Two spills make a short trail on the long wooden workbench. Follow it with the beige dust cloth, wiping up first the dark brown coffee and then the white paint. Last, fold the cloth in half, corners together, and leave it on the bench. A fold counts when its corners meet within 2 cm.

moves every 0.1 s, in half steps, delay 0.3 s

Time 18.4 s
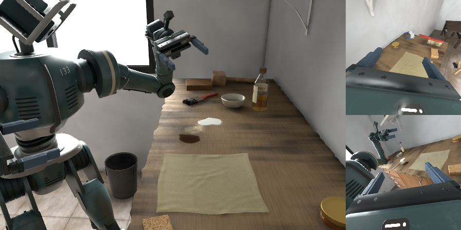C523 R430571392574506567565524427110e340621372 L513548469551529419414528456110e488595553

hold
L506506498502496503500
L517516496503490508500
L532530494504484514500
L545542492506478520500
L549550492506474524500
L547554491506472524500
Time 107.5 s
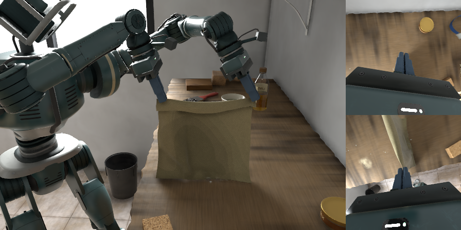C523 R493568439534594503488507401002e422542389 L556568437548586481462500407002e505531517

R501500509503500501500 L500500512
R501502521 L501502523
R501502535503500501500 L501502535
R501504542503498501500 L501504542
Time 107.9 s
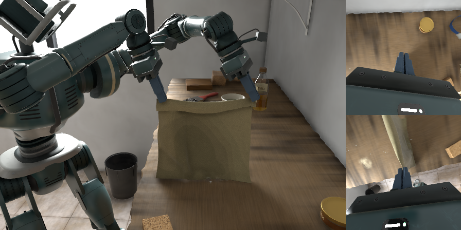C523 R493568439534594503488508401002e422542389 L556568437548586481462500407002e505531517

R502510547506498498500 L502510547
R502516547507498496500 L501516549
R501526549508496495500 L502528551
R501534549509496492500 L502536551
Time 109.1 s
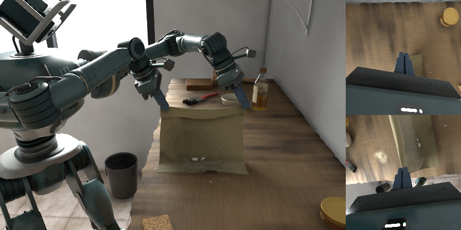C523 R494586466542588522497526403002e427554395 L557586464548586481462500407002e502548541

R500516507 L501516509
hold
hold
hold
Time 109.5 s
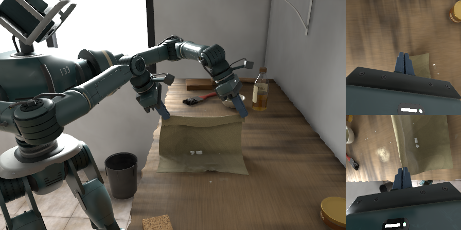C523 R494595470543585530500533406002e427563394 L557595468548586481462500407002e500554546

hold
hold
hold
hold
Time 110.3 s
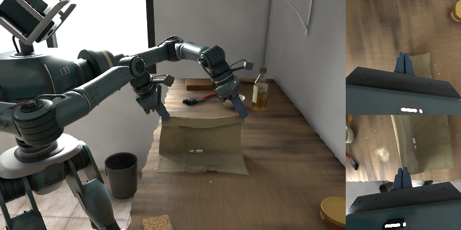C523 R494595470543585530500533406002e427563393 L557595468548586481462500407002e500555547

hold
hold
hold
hold
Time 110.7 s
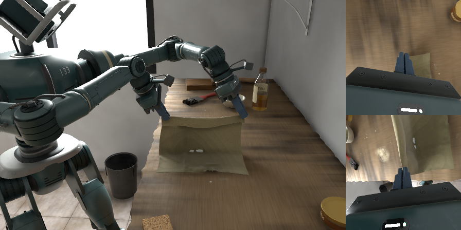C523 R494595470543585530500533406002e427563393 L557595468548586481462500407002e500554547

hold
hold
hold
R500502488497502502500 L498502482
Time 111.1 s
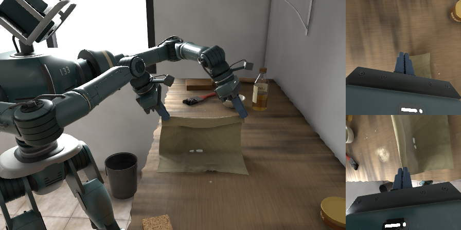C523 R494595470543585530500533406002e427563393 L557595468548586481462500407002e500554547

R499506472490504507500 L496506462
R498512453484508508500 L494512439500502500500
R499516443479508509500 L492518426
R498522442478508510500 L493524423
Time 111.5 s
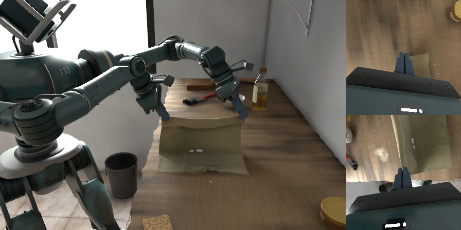C523 R494595468542586528499531405002e427563393 L557595466548586481462500407002e500554546

R498528446479508509500 L493532428e520462432
R499536451482508505500 L495540434e515460431
R497542452483506504500 L494542437e512466427
R496548450483506504500 L494546439e510470427
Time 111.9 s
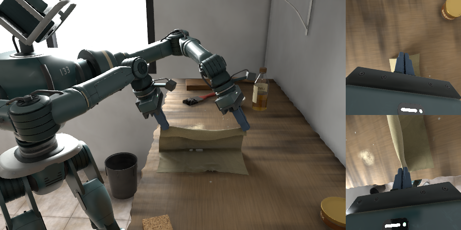C523 R493599457537592513492517402002e426560392 L556600451548586481462500408002e505546534

R497548452483506504500 L494546444e509480430
R499544465488506503500 L497540459
R500538481 L499534477
R500534493 L500530493
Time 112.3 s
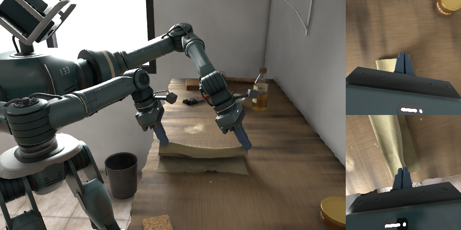C523 R493608447535594500487505401002e425561390 L555609438548586481462500408002e508538518

R500532500 L498532501
R501532504 L499532503e501502490
R500532507 L499532506e498496487
R499526506 L501524504e499496491
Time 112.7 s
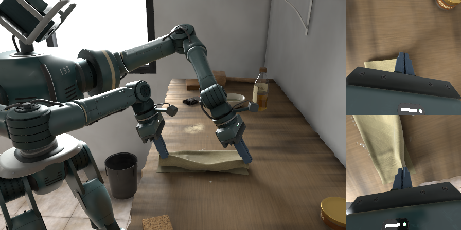C523 R493616443534594495485501401002e425563389 L555616434548586480462500408002e509539510

R498516504 L501518504e501500497
R499508503
hold
L500500500
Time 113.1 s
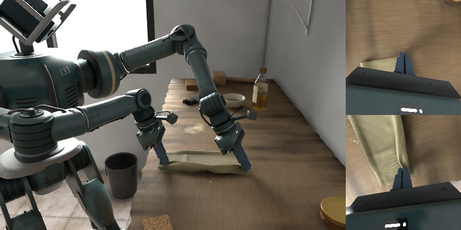C523 R493622444534594495485501401002e425567389 L555622435548586480462500408002e510539508

hold
hold
hold
hold
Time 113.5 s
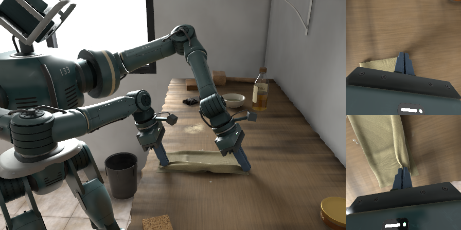C523 R493623444534594496485501401002e425567389 L555623435548586480462500408002e510539508

R500502500 L500502500
hold
R500504500 L500502500
R500504500498500501510 L500502500500500500510
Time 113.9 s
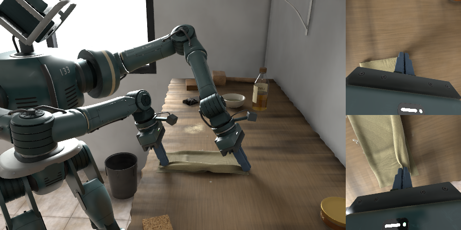C523 R493623444534594495485501401002e425567389 L555623435548586480462500408002e510539508

hold
L500502500
R500500500 L500500500
R500498500502500499510 L500498500500500500510
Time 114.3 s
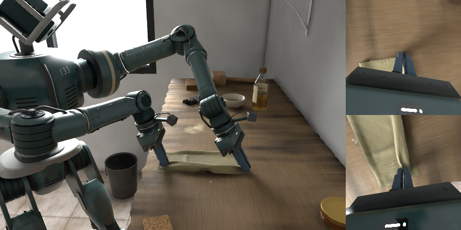C523 R493623444534594495485500401009e425567390 L555623435548586480462500408011e510539508

R500500500
R500502500500500500500 L500500500
R500504500 L500502500
R500504500500500500508 L500504500500500500508
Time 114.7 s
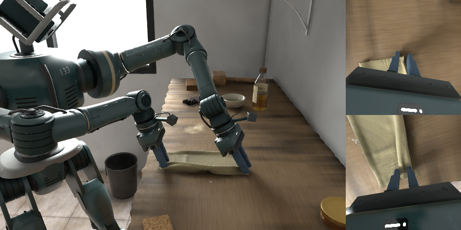C523 R493623444534594495485501401022e425567390 L555623435548586480462500408022e510539508

L502504499
L502504499
hold
hold
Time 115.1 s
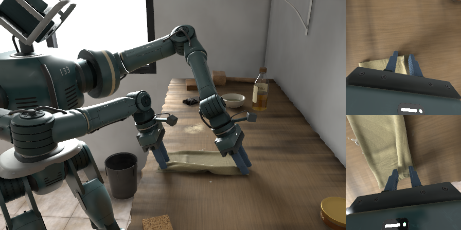C523 R493624444534594495485500401029e425568390 L555624435548586480462500408030e510539508

hold
hold
hold
R500490500 L500490500
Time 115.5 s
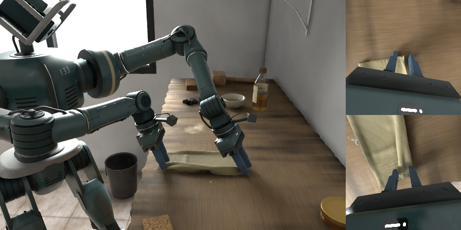C523 R493624444534594495485501401029e425568389 L555624435548586480462500408030e510539507

R500476500500500500503 L500476500500500500503
R500458500 L498458501500500500503
R497448499500500500507 L497446502500500500509
R492446498 L493444504
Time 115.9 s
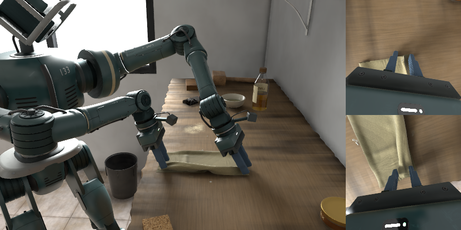C523 R493622444534594495485501401030e425567389 L555623435548586481462500408030e510539507

R486450497500500500513 L488450508500500500513
R479448497 L483448511
R473442496500500500516 L478442514500500500516
R471438495 L474440515
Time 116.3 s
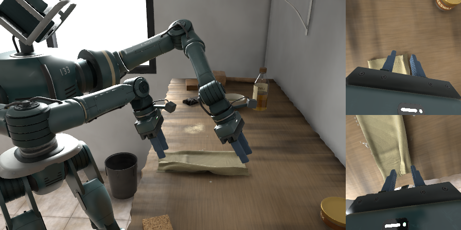C523 R492612444534594495485500401044e425562389 L553612435548586480462500408043e508535511

R472442494500500500509 L474442515500500500509
R478454495 L482452512
R483466497 L487466509
R492484498 L493484504
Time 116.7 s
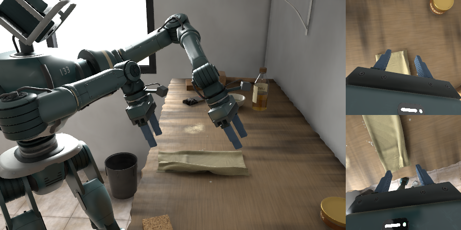C523 R486600443534594495485500401069e423556386 L549600438548585480462500408068e505531517

hold
hold
hold
hold
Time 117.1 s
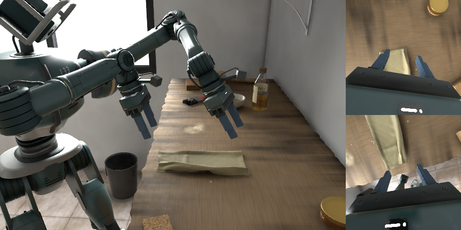C523 R483594442534594495485501401070e421552384 L546594440548586480461500408070e503528521

hold
R500500500
hold
hold
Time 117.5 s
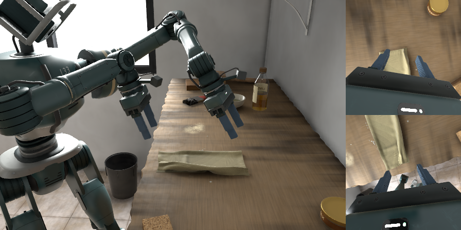C523 R483594442534594495485500401070e421552384 L546594440548586480462500408070e503528521

hold
hold
hold
hold
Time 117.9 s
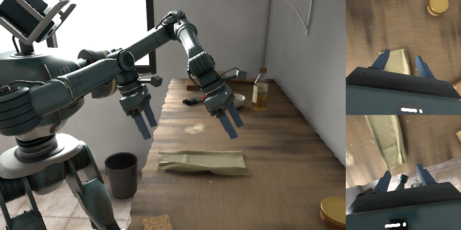C523 R483594442534594495485501401070e421552384 L546594440548586480462500408070e503528521

hold
hold
hold
hold
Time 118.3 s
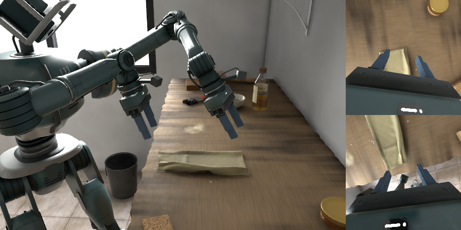C523 R483594442534594495485501401070e421552384 L546594440548586480462500408070e503528521

hold
hold
hold
hold
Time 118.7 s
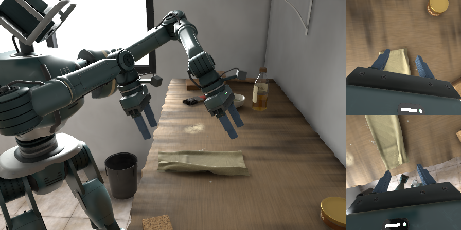C523 R483594442534594495485501401070e421552384 L546594440548586480462500408070e503528521

done
